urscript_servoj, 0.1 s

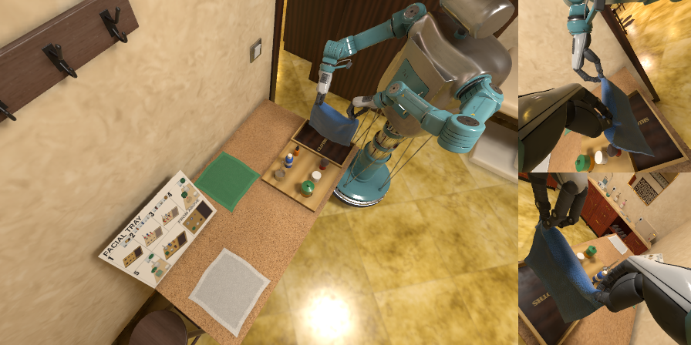R joints 51 21 -37 102 54 -87 -4, 491 -73 285, -1 0 -100, 59 81 0, 0, tips 17 42 122, 21 58 125, 6 57 125. L joints 113 36 -114 133 55 -54 75, 375 56 301, 0 0 -100, -80 61 0, 0, tips 14 -45 122, 21 -57 126, 2 -53 124. Torso joints 414. Base. Camera 991 701 1223, -12 -45 -89, -97 24 1
servoj([0.8936, 0.3736, -0.6488, 1.7776, 0.9476, -1.5248, -0.0650]) # right
rq_move(254) # right
set_thumb([0.017, 0.042, 0.122]) # right
set_index([0.021, 0.058, 0.125]) # right
set_middle([0.006, 0.057, 0.125]) # right
servoj([1.9659, 0.6213, -1.9950, 2.3264, 0.9620, -0.9504, 1.3065]) # left
rq_move(255) # left
set_thumb([0.014, -0.045, 0.122]) # left
set_index([0.021, -0.057, 0.126]) # left
set_middle([0.002, -0.053, 0.124]) # left
set_torso([0.414])
set_base([0.000, 0.000, 0.0000])

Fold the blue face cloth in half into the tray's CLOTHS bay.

servoj([0.8933, 0.3820, -0.6634, 1.7656, 0.9527, -1.5034, -0.0689]) # right
rq_move(255) # right
set_thumb([0.021, 0.074, 0.104]) # right
set_index([0.019, 0.033, 0.113]) # right
set_middle([0.005, 0.044, 0.118]) # right
servoj([1.8287, 0.6554, -1.8691, 2.3112, 0.9639, -1.0346, 1.2220]) # left
set_thumb([0.020, -0.076, 0.104]) # left
set_index([0.019, -0.030, 0.112]) # left
set_middle([0.004, -0.042, 0.118]) # left
set_torso([0.437])
